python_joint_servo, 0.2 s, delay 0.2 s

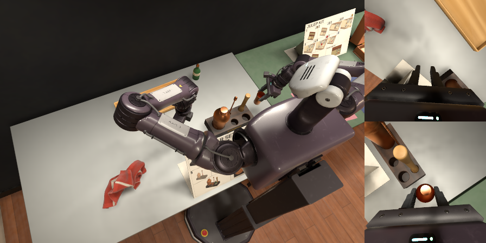R joints 92 83 -120 118 -46 -3 59, 394 -290 147, 18 30 -94, 87 -49 1, 45. L joints 114 45 -131 123 -61 2 -157, 384 197 201, 0 0 -100, 65 -76 -1, 26. Torso joints 904. Base. Camera -97 488 1260, 41 -25 -88, -42 -90 6
right.servo_j([1.602, 1.440, -2.090, 2.053, -0.808, -0.047, 1.033])
right.gripper.move(0.045)
left.servo_j([1.990, 0.783, -2.295, 2.144, -1.069, 0.029, -2.738])
left.gripper.move(0.026)
torso.move(0.904)
base.move(0.000, 0.000, 0.000)

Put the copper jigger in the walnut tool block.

right.servo_j([1.538, 1.414, -2.100, 2.299, -0.769, -0.257, 1.206])
right.gripper.move(0.037)
left.servo_j([1.988, 0.782, -2.295, 2.140, -1.068, 0.030, -2.741])
